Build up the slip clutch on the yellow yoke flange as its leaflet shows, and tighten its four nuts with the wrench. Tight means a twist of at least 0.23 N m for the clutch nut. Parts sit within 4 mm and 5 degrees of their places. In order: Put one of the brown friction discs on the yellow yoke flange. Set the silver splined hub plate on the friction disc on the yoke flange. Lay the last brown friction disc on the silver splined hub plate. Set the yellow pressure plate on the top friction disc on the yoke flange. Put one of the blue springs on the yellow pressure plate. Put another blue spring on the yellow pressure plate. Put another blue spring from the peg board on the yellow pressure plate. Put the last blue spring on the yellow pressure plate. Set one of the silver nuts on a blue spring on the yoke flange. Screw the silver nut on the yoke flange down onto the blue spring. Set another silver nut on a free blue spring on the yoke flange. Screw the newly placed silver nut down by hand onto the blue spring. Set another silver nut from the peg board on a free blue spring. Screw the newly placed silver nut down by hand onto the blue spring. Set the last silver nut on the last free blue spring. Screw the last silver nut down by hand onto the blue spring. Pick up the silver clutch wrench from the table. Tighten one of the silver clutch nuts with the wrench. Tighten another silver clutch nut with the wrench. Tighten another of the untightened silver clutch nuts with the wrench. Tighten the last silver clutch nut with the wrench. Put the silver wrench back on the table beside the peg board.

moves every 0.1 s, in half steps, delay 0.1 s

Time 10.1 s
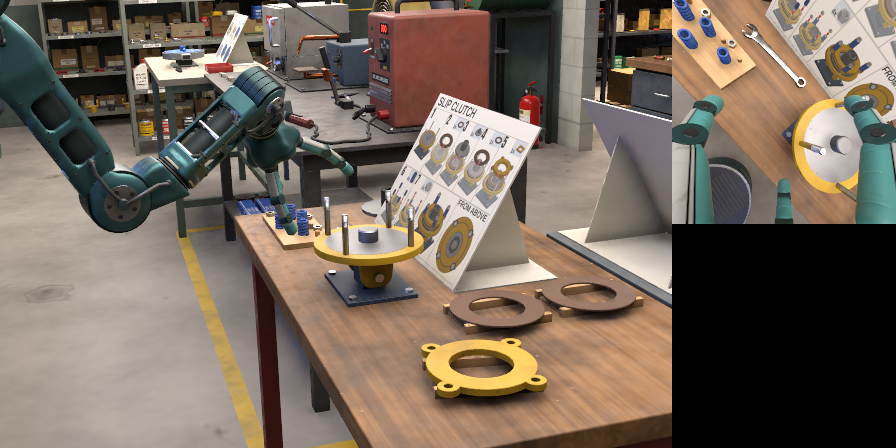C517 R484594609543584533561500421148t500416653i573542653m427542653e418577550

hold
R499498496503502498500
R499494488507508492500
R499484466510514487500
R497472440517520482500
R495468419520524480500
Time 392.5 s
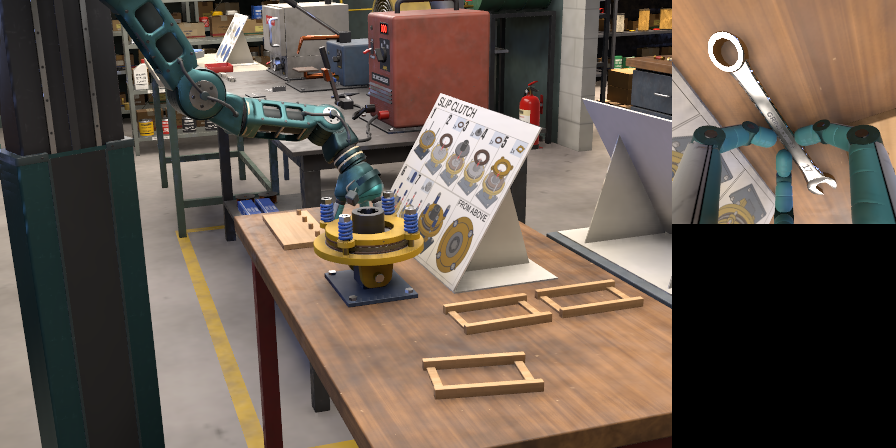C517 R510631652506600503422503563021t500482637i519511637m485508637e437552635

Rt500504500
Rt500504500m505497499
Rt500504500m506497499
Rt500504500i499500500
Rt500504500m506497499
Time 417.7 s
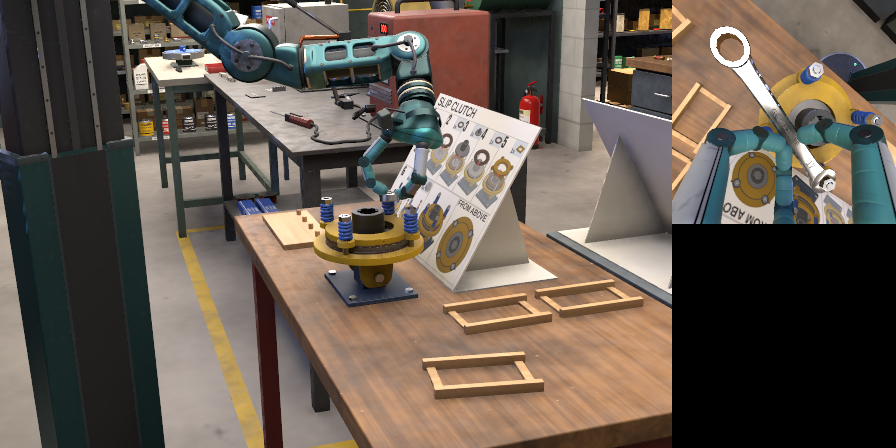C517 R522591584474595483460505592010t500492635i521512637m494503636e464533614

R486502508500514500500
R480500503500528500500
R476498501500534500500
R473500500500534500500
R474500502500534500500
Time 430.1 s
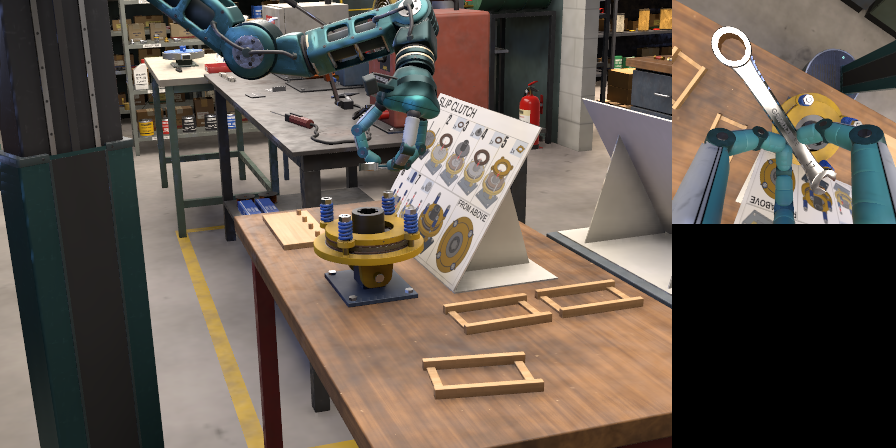C517 R521576574472595487475505597010t500492635i521512637m494503636e469531607

B522501566
B521501563
B517501554
B513501541
B508500523
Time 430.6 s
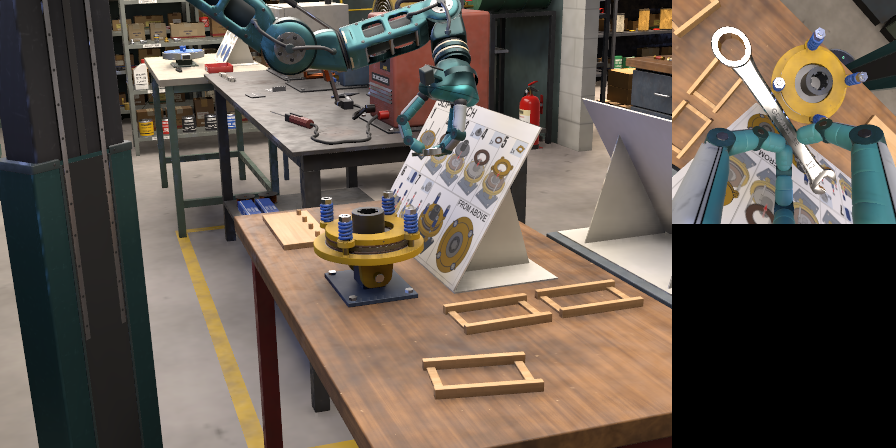C517 R540577599475595481453505588010t500492635i521512637m494503636e480531619

R496498498
R496498495
hold
hold
hold
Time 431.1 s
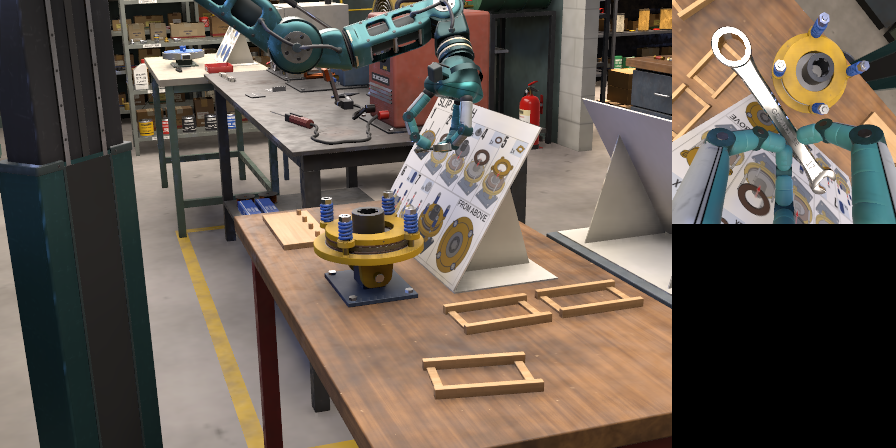C517 R542576603476595480450505586009t500492635i521512637m494503636e482531621

hold
R500500487501496502500
R499500466501494502500
R497502435502490503500
R497506410502486503500
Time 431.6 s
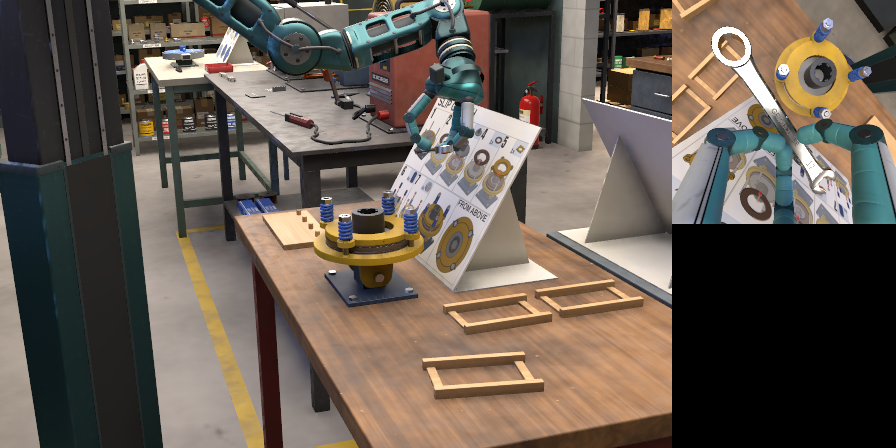C517 R542577600475595480448504585009t500492635i521512637m494503636e482532619

R500510396504486502500
R500514390504488502500
R499520388504486505500
R498526394502486503500
R499538406502488503500
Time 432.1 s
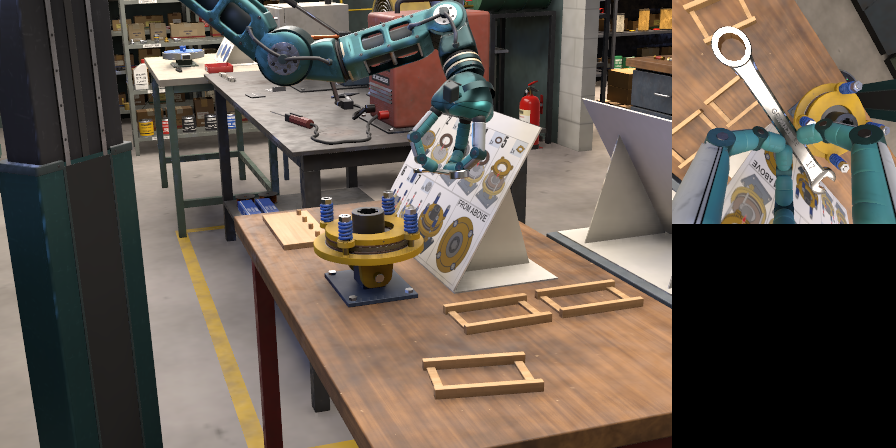C517 R541580573474595480437499578009t500492635i521512637m494503636e480534605

R497548420502488503500
R500544450501490502500
R502532479
R500518497500498497500
hold
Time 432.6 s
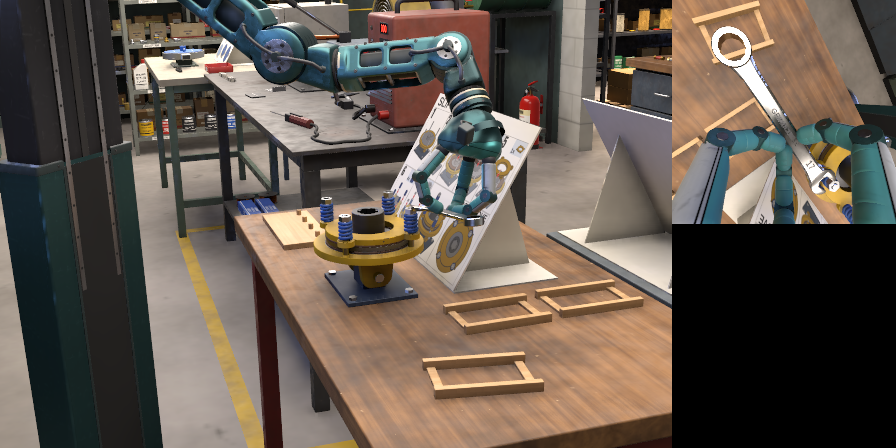C517 R541591555473594480431496572009t500492635i521512637m494503636e480532596

R500500500
hold
hold
hold
hold
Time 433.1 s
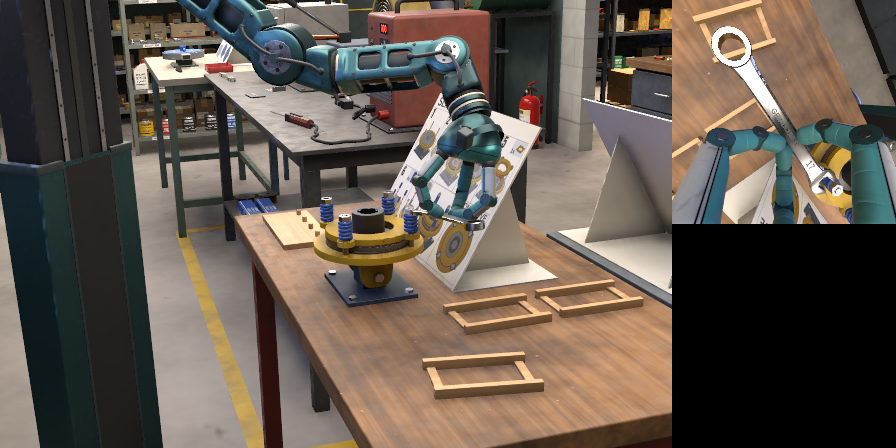C517 R541592555475595480430496572009t500492635i521512637m494503636e479533596

hold
hold
R498500501500500503500
R496500505498500507500
R496500508497500510500
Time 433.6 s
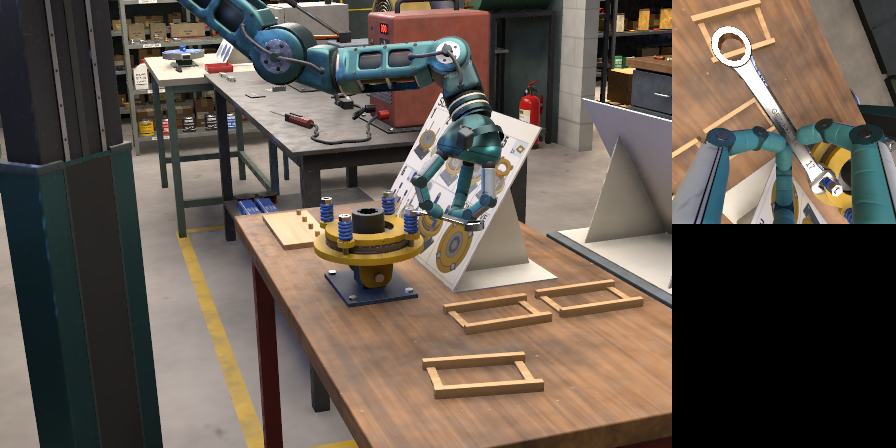C517 R540592555473594480431496572009t500492635i521512637m494503636e480532596

R494502509496500511500
R496500511496500508500
R496500511498498504500
R500500510501496502500
R504500509501492502500
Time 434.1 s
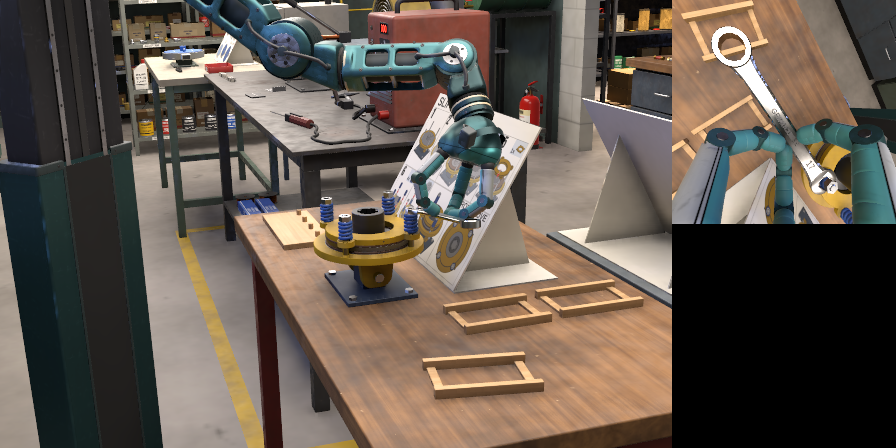C517 R539592557467592477430493571009t500492635i521512637m494503636e482530597

R508498507500490500500
R508500507500490500500
R509500508500490500500
R510498510500490500500
R507498510500488500500
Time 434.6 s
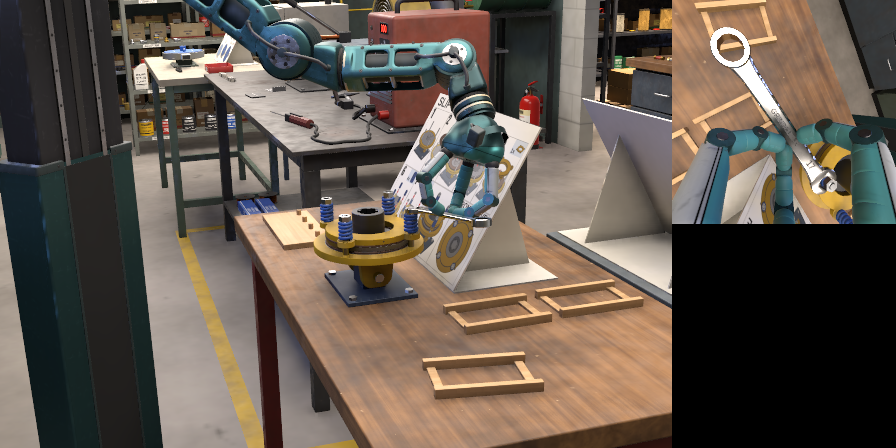C517 R541592559469592474424492565009t500492635i521512637m494503636e482531599

R507500510500486500500
R507500510500486500500
R506498511500488500500
R506500511500488500500
R504500512500486500500
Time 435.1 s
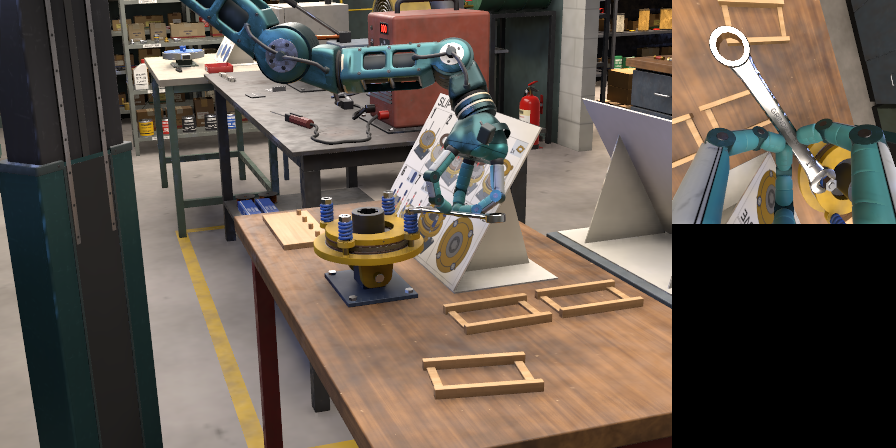C517 R544592561472591471417492555009t500492635i521512637m494503636e481532600

R504500515502484499500
R504500515502486499500
R500500510500490500500
R498500507
hold
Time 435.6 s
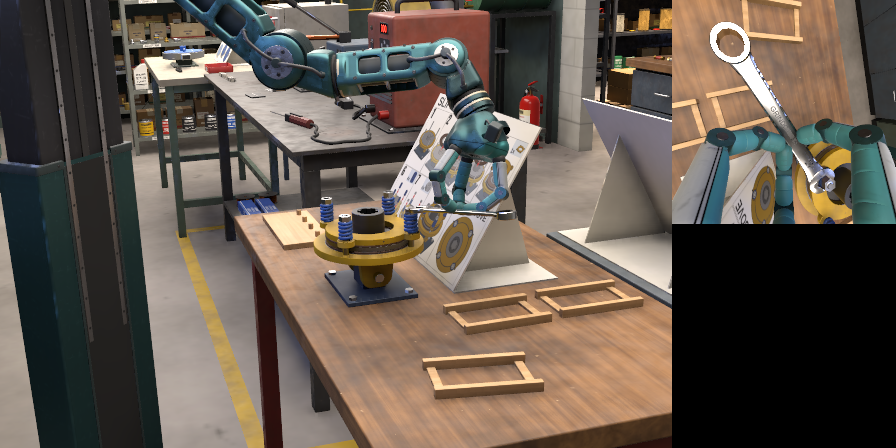C517 R545592563476592468411492544009t500492635i521512637m494503636e478535601

hold
hold
R503500498
R508500494
R513498490
R512498489
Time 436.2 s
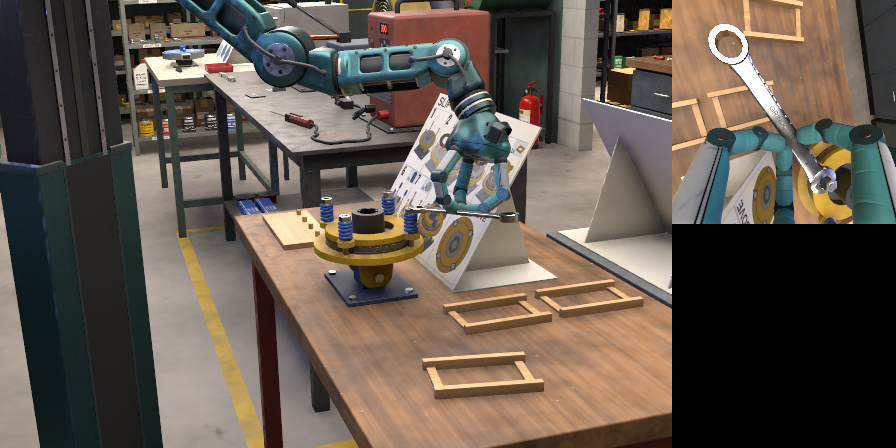C517 R546593563476592468411492545009t500492635i521512637m494503636e480534601

R502496489504506492500
R490498490509510486500
R488498494509508488500
R493498498504504495500
hold
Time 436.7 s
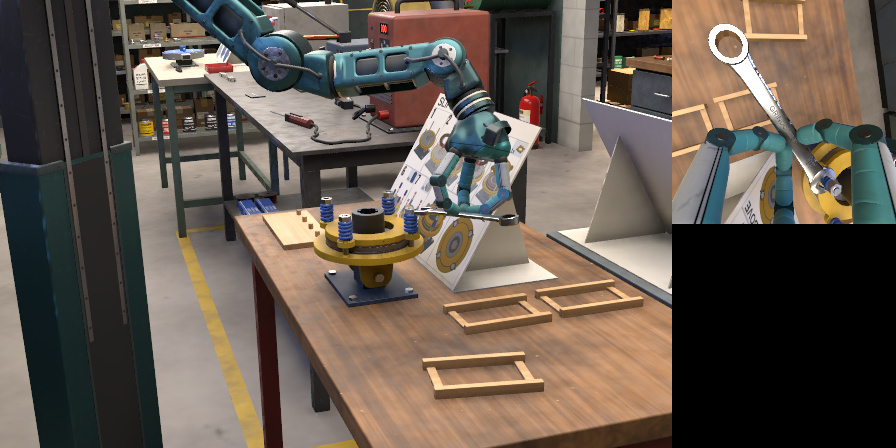C517 R546592561481595474413496549009t500492635i521512637m494503636e477536599

hold
R501500502
hold
hold
hold
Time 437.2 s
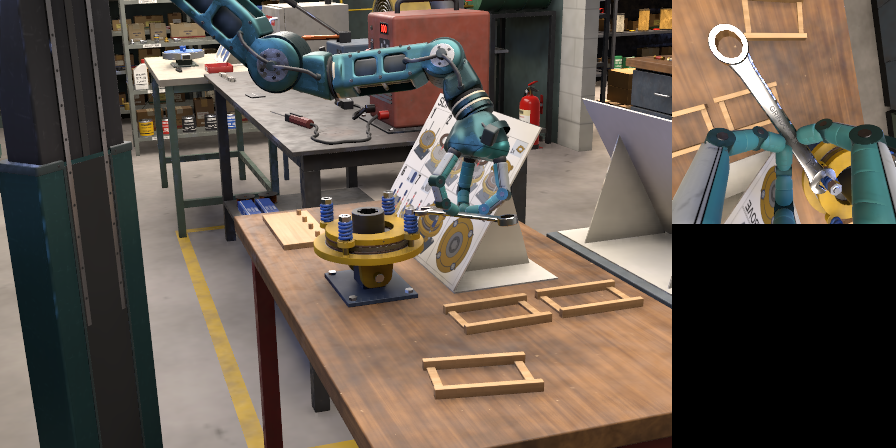C517 R546593561481595474413497549009t500492635i521512637m494503636e477536599

hold
R497490500500508500500
R493480498500516497500
R481470494502530496500
R466468491503542498500
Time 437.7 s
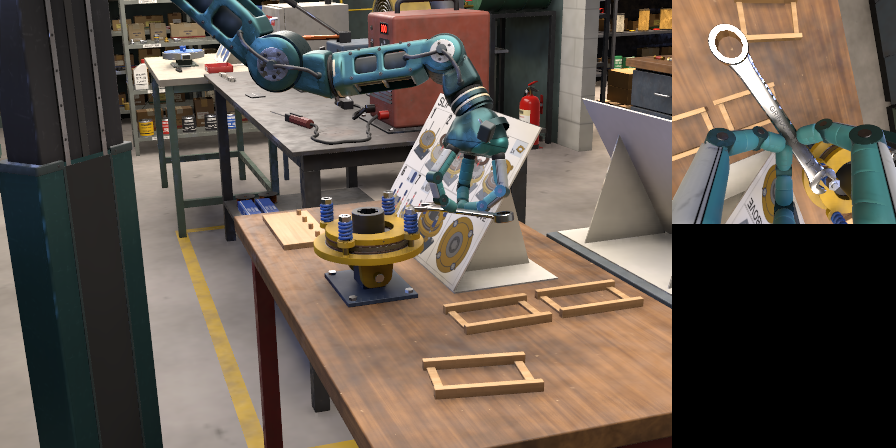C517 R546590561481595475416497554009t500492635i521512637m494503636e477536599

R453472487503550498500
R446480485502552499500
R444488485500552500500
R445496486500552503500
R446504485500552503500
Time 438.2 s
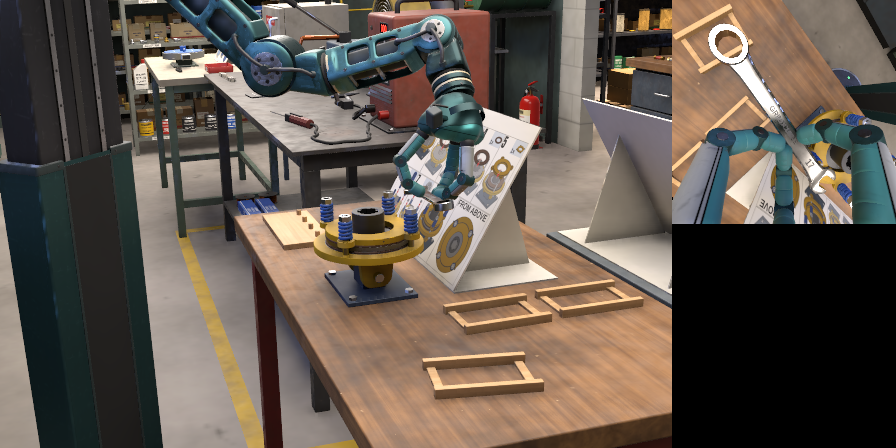C517 R533584558475596487448498585009t500492635i521512637m494503636e475538597

R446510485499552506500
R452520486498550507500
R462528489498546507500
R475528494499534506500
R488520497498520504500
